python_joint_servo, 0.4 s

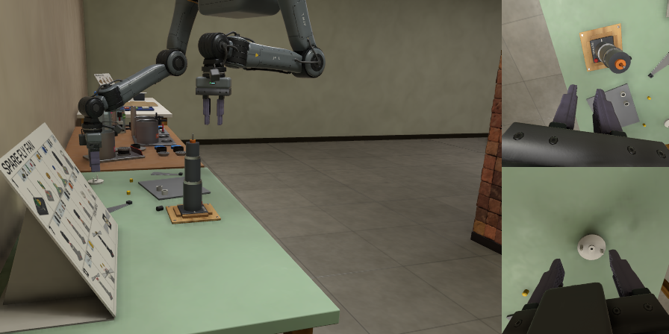R joints 11 0 -5 59 -2 -70 22, 457 -211 66, -1 0 -100, -25 -97 0, 70. L joints -29 3 -2 129 9 -101 -139, 264 257 274, -1 0 -100, 74 -67 0, 27. Torso joints 675. Base. Camera 960 1319 438, -60 -76 -23, -79 61 3
right.servo_j([0.185, -0.007, -0.090, 1.027, -0.034, -1.218, 0.378])
right.gripper.move(0.070)
left.servo_j([-0.501, 0.052, -0.029, 2.259, 0.165, -1.764, -2.423])
left.gripper.move(0.027)
torso.move(0.675)
base.move(0.000, 0.000, 0.000)

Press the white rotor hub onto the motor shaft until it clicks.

right.servo_j([0.185, 0.004, -0.078, 0.994, -0.033, -1.179, 0.377])
left.servo_j([-0.501, 0.053, -0.030, 2.259, 0.165, -1.764, -2.421])
